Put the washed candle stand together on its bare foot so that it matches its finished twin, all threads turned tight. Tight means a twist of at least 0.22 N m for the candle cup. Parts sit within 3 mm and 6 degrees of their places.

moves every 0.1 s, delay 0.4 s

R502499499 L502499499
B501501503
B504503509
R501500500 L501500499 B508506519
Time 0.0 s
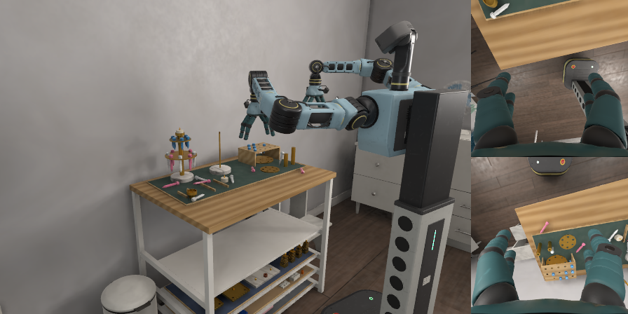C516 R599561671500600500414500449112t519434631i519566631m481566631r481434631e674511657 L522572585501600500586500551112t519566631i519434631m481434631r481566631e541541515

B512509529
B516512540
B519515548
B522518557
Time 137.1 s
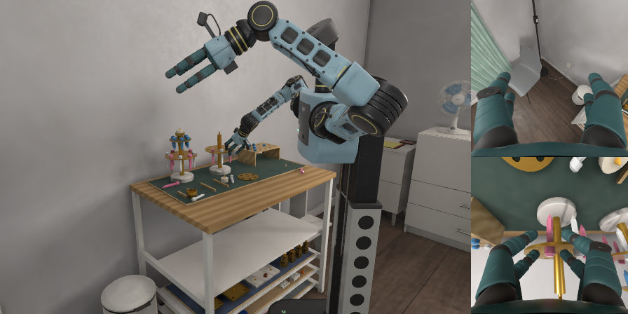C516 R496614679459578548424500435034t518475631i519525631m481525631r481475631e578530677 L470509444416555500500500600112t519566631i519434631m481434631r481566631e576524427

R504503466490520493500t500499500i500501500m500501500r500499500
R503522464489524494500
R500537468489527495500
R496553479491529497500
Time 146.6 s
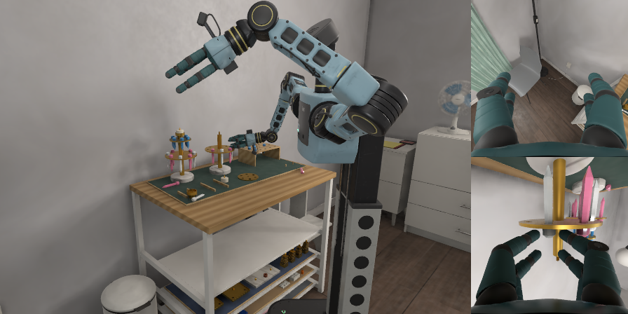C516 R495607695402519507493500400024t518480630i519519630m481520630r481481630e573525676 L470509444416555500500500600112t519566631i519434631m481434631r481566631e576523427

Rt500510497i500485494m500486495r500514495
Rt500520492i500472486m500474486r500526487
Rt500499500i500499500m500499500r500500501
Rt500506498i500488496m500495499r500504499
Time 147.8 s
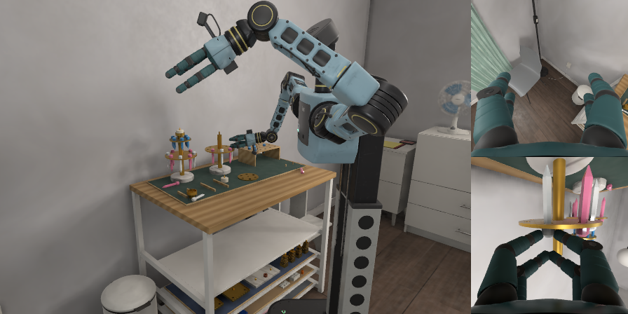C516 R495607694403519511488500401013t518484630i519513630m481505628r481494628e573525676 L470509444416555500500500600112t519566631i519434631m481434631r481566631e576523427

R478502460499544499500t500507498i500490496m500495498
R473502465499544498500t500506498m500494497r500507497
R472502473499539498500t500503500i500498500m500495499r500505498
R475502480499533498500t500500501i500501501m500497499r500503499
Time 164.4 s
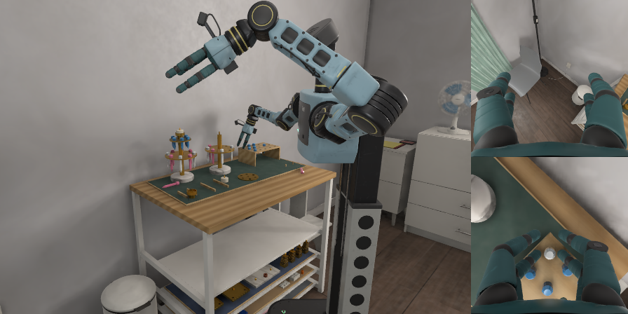C516 R508621741463593502507500600018t518484631i519518631m481518631r481480631e566571673 L470509444416555500500500600112t519566631i519434631m481434631r481566631e576523427

Rt500509497i500488495m500487495r500512495
Rt500509496i500486494m500485494r500514494
Rt500497501i500503501m500500501r500503500
Rm500500501
Rr500503501
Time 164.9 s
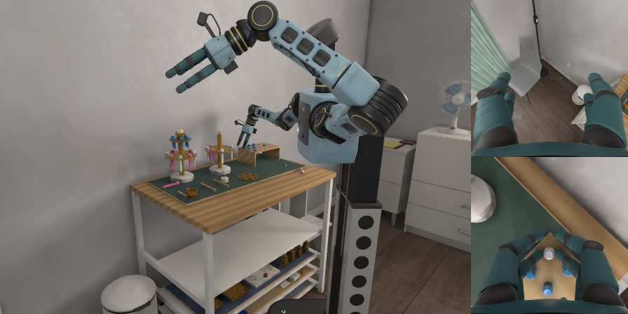C516 R508621741463593502507500600011t518487630i519514631m481516631r481483631e566571673 L470509444416555500500500600112t519566631i519434631m481434631r481566631e576524427

hold
Ri500502501m500498500r500504500
Rr500504499
R501499500m500497499r500505499
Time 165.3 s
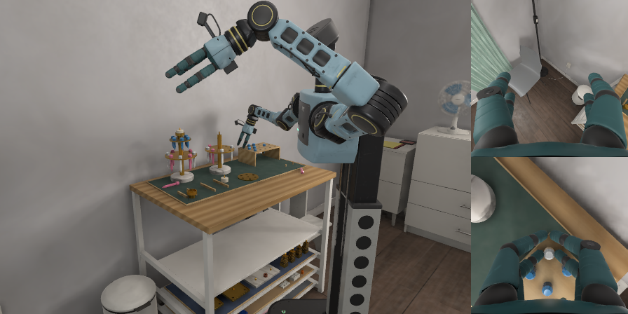C516 R508621741462593502507500600010t518486631i519513630m481516632r481483631e567571673 L470509444416555500500500600112t519566631i519434631m481434631r481566631e576524427

R501493500m500496499
R501485500
R501471500m500496498r500505498
R501460499m500495498
R501453499
R501450499m500494498r500505498
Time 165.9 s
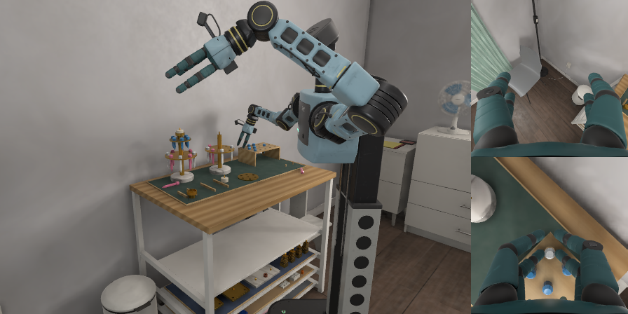C516 R508619741463593502507500600013t518486631i519515631m481517632r481484632e567571673 L470509444416555500500500600112t519566631i519434631m481434631r481566631e576523427

R500450499500501500500
R497451497500502500500m500494498
R486458490499506499500r500506498
R472466480499510498500m500493498r500506497e494488503
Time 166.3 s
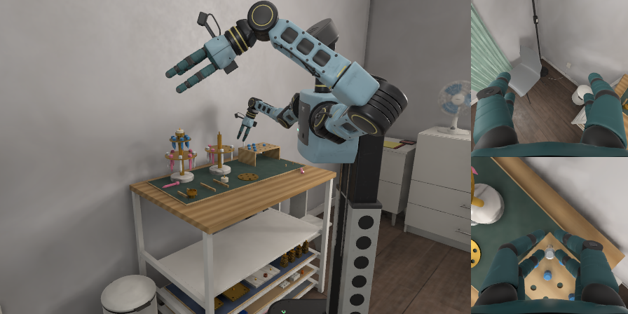C516 R508605741462593503507500600013t518486631i519515631m481517632r481484632e568567675 L470509444416555500500500600112t519566631i519434631m481434631r481566631e576524427

R456474468499516498500e492492502
R444479458499521498500e488494500
R438483450499524500500m500492497e484500497
R437486445500525501500r500507498e478501496
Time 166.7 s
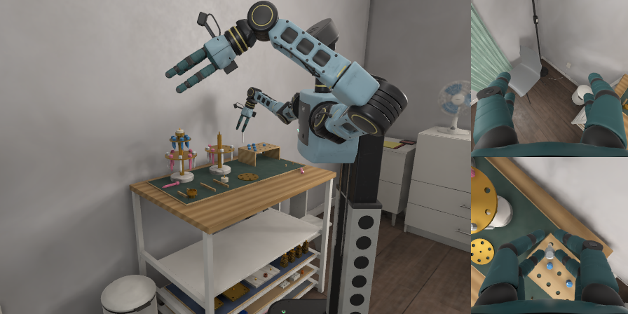C516 R505593739464593504512500599013t518486631i519515631m481516632r481485632e567563676 L470509444416555500500500600112t519566631i519434631m481434631r481566631e576523427

R441492444501524503500
R447497446501523503500
R458502455501518503500
R470504466500513503500m500492497
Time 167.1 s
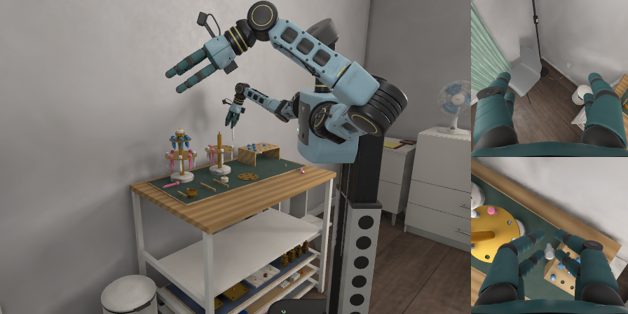C516 R485587724469594513538499593013t518486631i519515631m481516631r481484631e562561676 L470509444416555500500500600112t519566631i519434631m481434631r481566631e576523427

R483503480r500508497
hold
R498500497500501501500r500509497
hold
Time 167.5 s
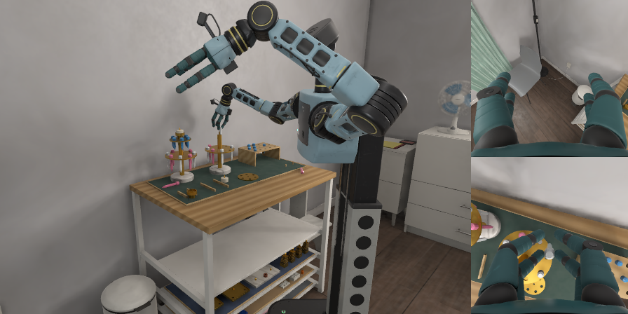C516 R472588710470593521555499583013t518486631i519515631m481515631r481484631e555564673 L470509444416555500500500600112t519566631i519434631m481434631r481566631e576524427

hold
Rm500491497r500510497
hold
hold
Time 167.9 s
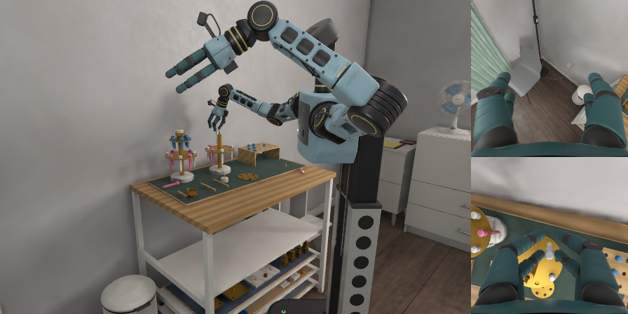C516 R470588709469593521556500583013t518486631i519515631m481515631r481484631e554565672 L471509444416555500500500600112t519566631i519434631m481434631r481566631e576524427

R503504499499500499500m500491498
R504509499497500499500r500510497
R503517499
R502524499m500490497r500510497
R501536499
R502546499r500511497
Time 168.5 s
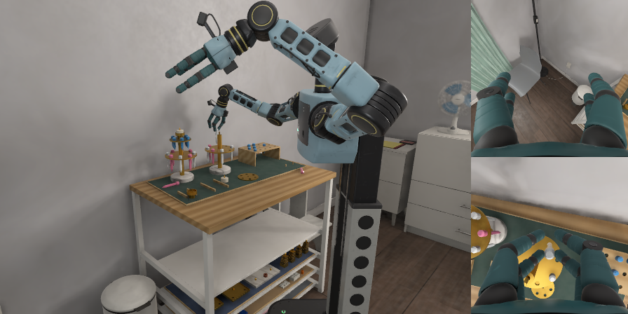C516 R471589709470593520556500583013t518486631i519515631m481516632r481485631e554565672 L470509444416555500500500600112t519566631i519434631m481434631r481566631e576524427

R502546500m500489496
R502538500t500494500i500506500m500495496r500505497
R501523500t500489500i500510500m500501497r500498497
R501511499m500503497r500497497
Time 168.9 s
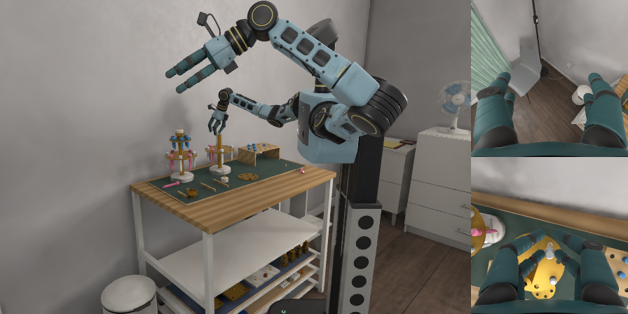C516 R471597709470594519556502583013t518486631i519515631m481516632r481485632e555569671 L470509444416555500500500600112t519566631i519434631m481434631r481566631e576524427

Rm500504498r500495498
Ri500503500m500505499r500495499
Rm500506501r500494501
Rm500505502r500495502
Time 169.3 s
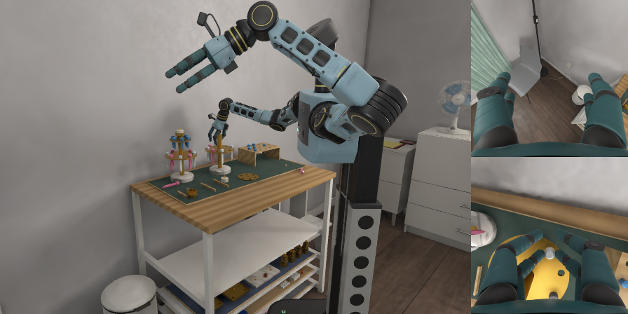C516 R471609709470594519556502583029t518477631i519522631m481517630r481483630e557573670 L470509444416555500500500600112t519566631i519434631m481434631r481566631e576524427

Rm500504502
hold
hold
R501493500
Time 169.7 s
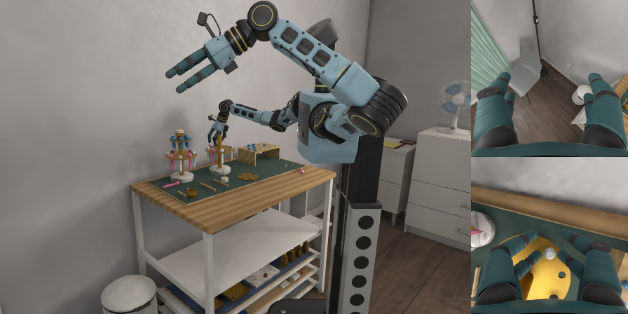C516 R471609709470594519556501583034t518475631i519525631m481522629r481478629e557573670 L470509444416555500500500600112t519566631i519434631m481434631r481566631e576524427

R503486501500501500500i500499500
R510480507499505501500t500504499i500493498m500493498r500507498
R522479513498510502500t500503500i500498500m500498500r500502500
R540487520496517504500t500505499i500491498m500492498r500509498
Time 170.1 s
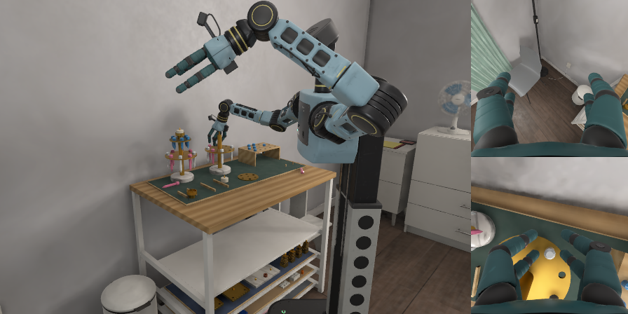C516 R471609709470594519556501583034t518475631i519525631m481525631r481475631e557573670 L470509444416555500500500600112t519566631i519434631m481434631r481566631e576524427

R556496522495522504500t500499501i500501501m500501501r500499501
R571508515494524502500t500499501
R580516505494524499500i500504501
R585523494494522496500
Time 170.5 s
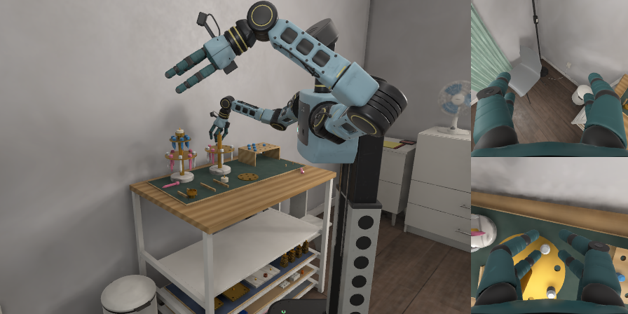C516 R476603712470593520563504577027t518478631i519521631m481521630r481479630e560571672 L470509444416555500500500600112t519566631i519434631m481434631r481566631e576524427

R586526487495521494500e553536473
R586528483496519494500e554533468
R586529482496519494500e554529463
R586529481496519495500e553526457
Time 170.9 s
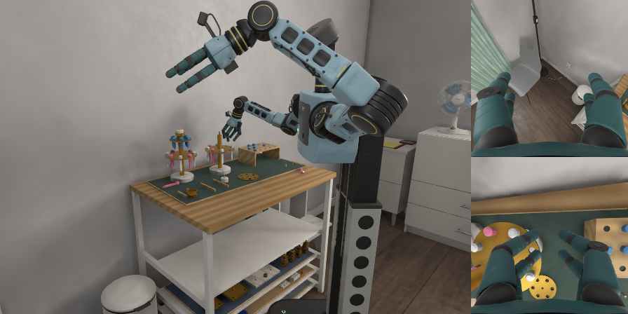C516 R501608714474594520581510558029t518477631i519522631m481522631r481478631e576581668 L471509444416555500500500600112t519566631i519434631m481434631r481566631e576524427

R587530481496519496500e552522452
R586529481497519497500e551518448
R587528480497519497500e548513445
R586527479498519496500e545508443
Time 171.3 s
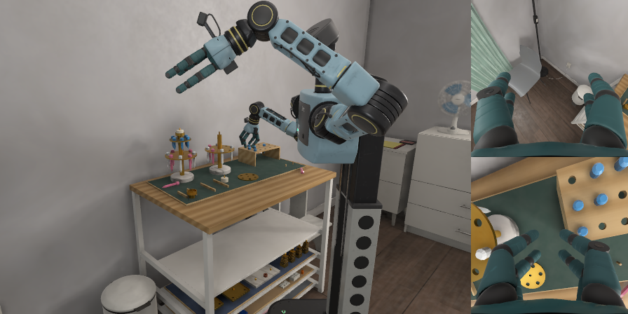C516 R524615709481596521590509542030t518477631i519523631m481522631r481478631e593591657 L470509444416555500500500600112t519566631i519434631m481434631r481566631e576523427

R586526478498519496500e541504441
R585526477499519495500e537500440
R585525475499518495500e532496439
R581523475499518495500e527493440
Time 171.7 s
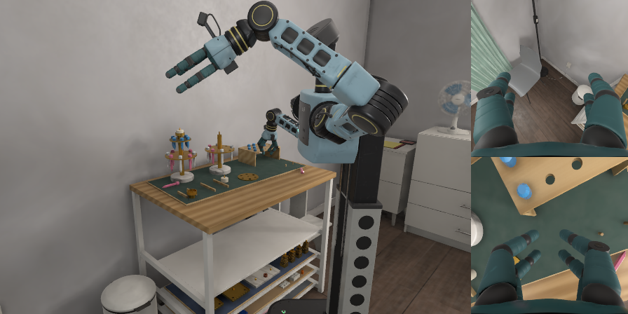C516 R553625703488597521598507521030t518477631i519523631m481522631r481478631e608596641 L471509444416555500500500600112t519566631i519434631m481434631r481566631e576523427

R576520476499517495500
R561516480500514496500
R544512485500510496500
R526507491500506497500
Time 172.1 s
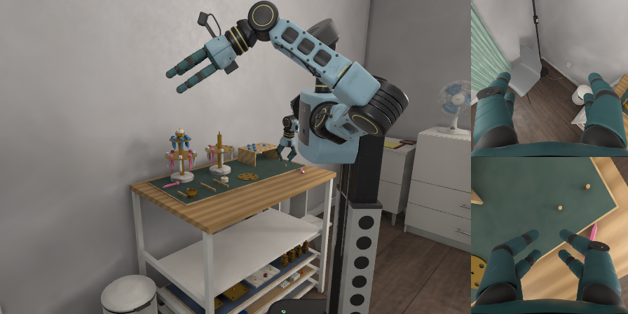C516 R579632695496597522600504501030t518477631i519523631m481522631r481478631e619595622 L471509444416555500500500600112t519566631i519434631m481434631r481566631e576523427

hold
hold
hold
hold
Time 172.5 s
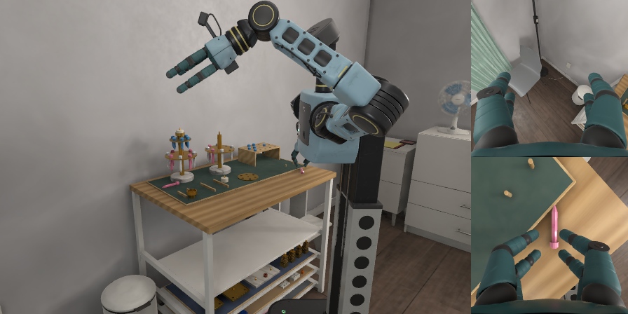C516 R593636691502597523600500491030t518477631i519523631m481522631r481478631e622593610 L471509444416554500500500600112t519566631i519434631m481434631r481566631e576523427

hold
hold
R499501501
R499502501
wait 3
R499505501500499501500
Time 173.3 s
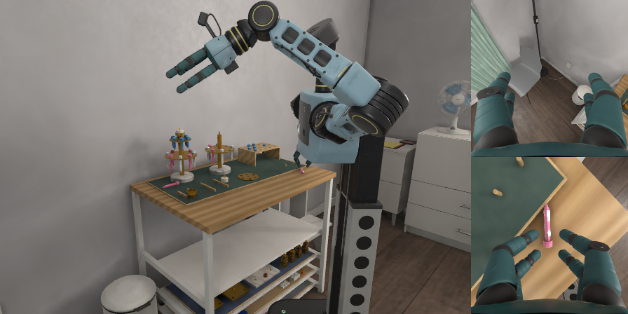C516 R593636690503597522599499490030t518477631i519523631m481522631r481478631e622593609 L471509444416554500500500600112t519566631i519434631m481434631r481566631e576523427

R499510502
R498517503500498501500
R499521504500498500500
R499521503
R499518503
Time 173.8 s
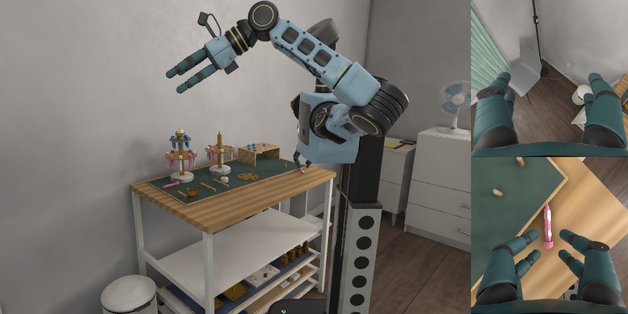C516 R593637691502597522600500490030t518477631i519523631m481522631r481478631e622594609 L471509444416554500500500600112t519566631i519434631m481434631r481566631e576523427

hold
R500506501
hold
Rt500506500i500495500m500495500r500505500
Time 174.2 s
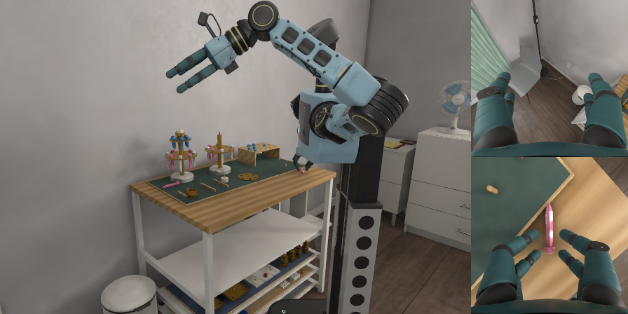C516 R593643692502597522600500492030t518477631i519523631m481522631r481478631e621595609 L471509444416555500500500600112t519566631i519434631m481434631r481566631e576523427

hold
Rt500506500i500495500r500505500
Rt500505500i500495500m500495500r500505500
Rt500504499i500496499m500496499r500504499
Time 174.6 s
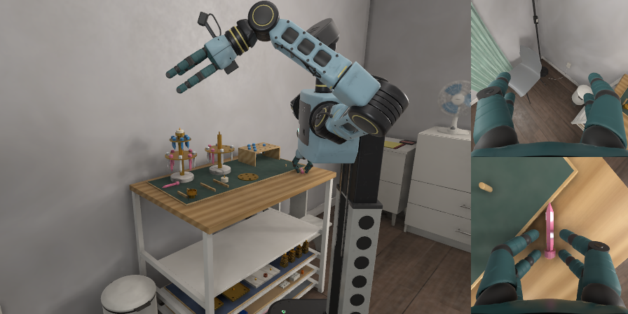C516 R593645692502597522600500492028t518478632i519522631m481522631r481478631e620595609 L471509444416554500500500600112t519566631i519434631m481434631r481566631e576523427

Rt500509497i500488496m500488496r500512496
Rt500512495i500482492m500482492r500519492
Rt500499500i500500501m500498500r500502500
Rm500498501
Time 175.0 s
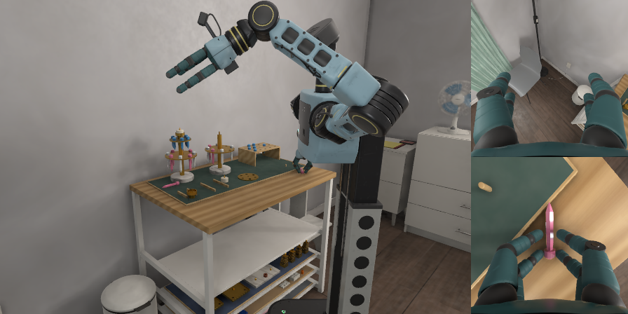C516 R593645692502597522600500492016t518485632i519517631m481517631r481483631e620595609 L471509444416554500500500600112t519566631i519434631m481434631r481566631e576523427

hold
Rt500497501m500496500r500503500
hold
Rr500504499
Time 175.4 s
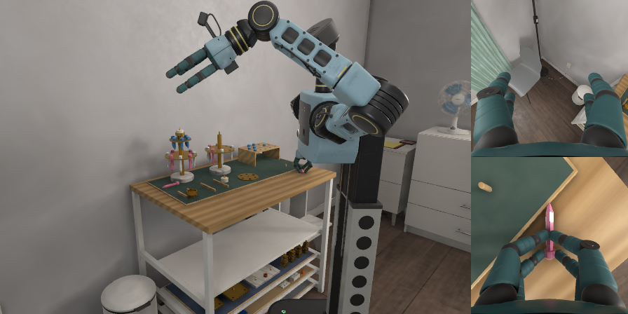C516 R593645692502597522600500492001t518491629i519508628m481516631r481484631e620595609 L471509444416554500500500600112t519566631i519434631m481434631r481566631e576523427

R500500501m500495499
R499494501500499500500r500505499
R497486503502497500500m500495498
R488478510508489499500m500494498
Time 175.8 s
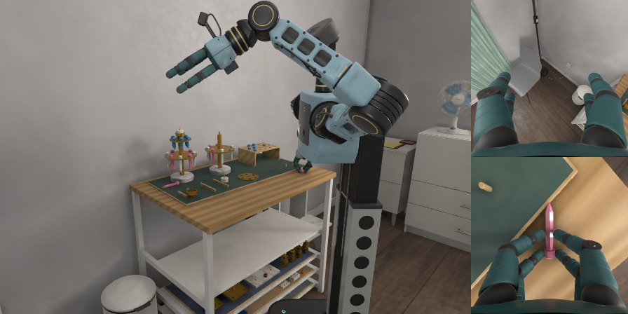C516 R593645692502597522600500492011t518486631i519514631m481516632r481484632e620595609 L471509444416554500500500600112t519566631i519434631m481434631r481566631e576523427

R479474517516479498500r500506498e509492501
R468474524523469496500m500494498e510491499
R462476527528463495500m500494497r500507497e509491496
R458477527532461494500e507492494
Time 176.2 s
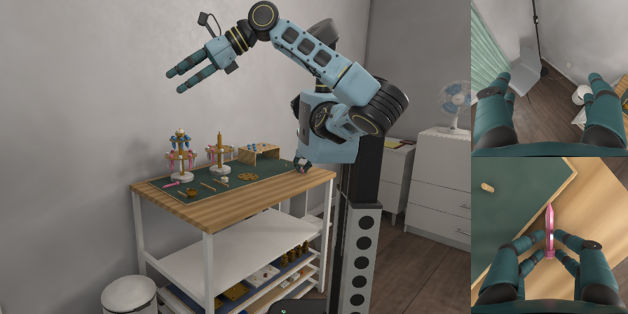C516 R592642693501597524600500495012t518486631i519514631m481516632r481484632e621595609 L471509444416554500500500600112t519566631i519434631m481434631r481566631e576523427

R456479526534460493500m500493497r500507497
R455479523535460492500r500507497
R455478521536461491500
R454478518538462490500m500492497r500508497
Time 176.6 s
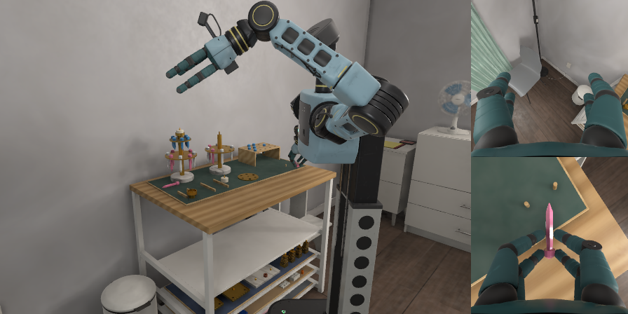C516 R581634701493587548595492529012t518486631i519514631m481516631r481484632e624592609 L471509444416554500500500600112t519566631i519434631m481434631r481566631e576523427

R454478516539463490500
R454478513540465489500
R454478510540466488500
R454478508541467487500m500491497r500509497
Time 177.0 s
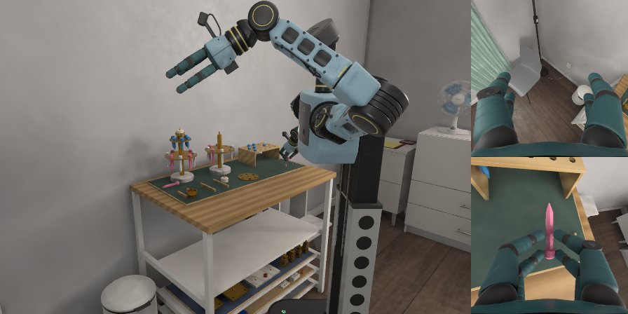C516 R569628708478570568578471555012t518486631i519514631m481516631r481484631e625590608 L471509444416554500500500600112t519566631i519434631m481434631r481566631e576523427

R455479506541467486500
R456480504542468486500
R457480503542469487500
R458481501542470487500m500490497r500510497
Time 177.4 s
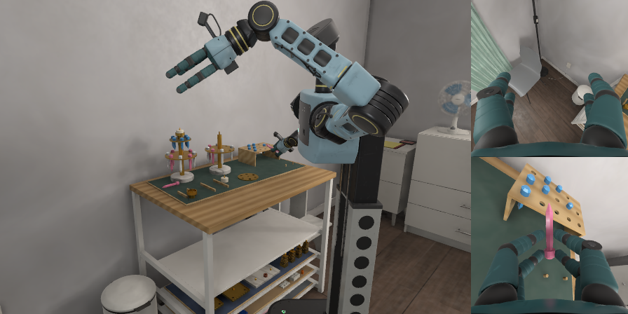C516 R552619713454539580546433558012t518486631i519514631m481516631r481484631e625590610 L471509444416555500500500600112t519566631i519434631m481434631r481566631e576523427

R459482501543470487500
R461482500543470487500
R461483500544471488500e483505538
R462483500544472489500m500490497r500511496e480505540
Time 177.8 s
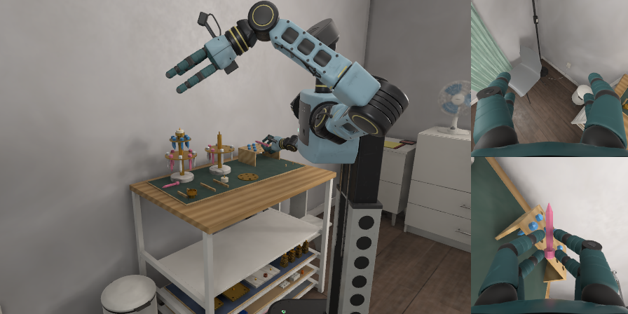C516 R540613714435515574522410538012t518486631i519514631m481516631r481484631e624591617 L471509444416555500500500600112t519566631i519434631m481434631r481566631e576523427

R463483499544472489500m500489497e477503542
R463483499544473489500
R463482498544473489500m500489496r500512496
R463483498545473490500
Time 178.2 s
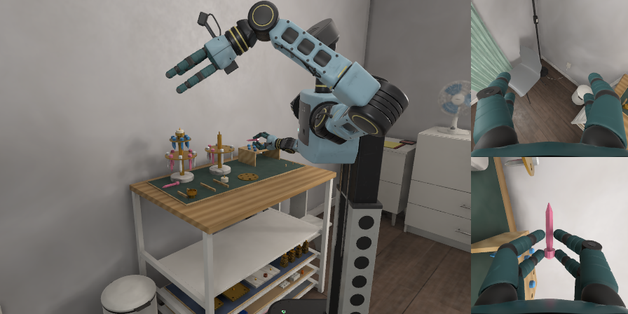C516 R527607713415495553503400496012t518486631i519514631m481515631r481484632e620593628 L471509444416554501500500600112t519566631i519434631m481434631r481566631e576523427

R464484497545473490500
R464485497545473491500r500512495
R464486496544474491500m500488495r500513495
R464487495544473491500
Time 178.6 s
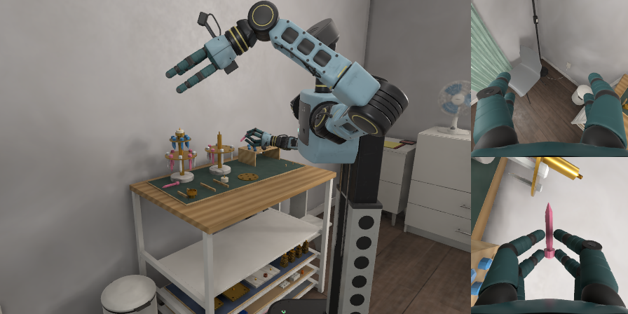C516 R515601712403488521500413450012t518486631i519514631m481515632r481484632e612592642 L471509444416555501500500600112t519566631i519434631m481434631r481566631e576524427

R464489494544473491500
R465492493543474490500
R468494493541476491500m500488495r500513495
R474496493534480492500
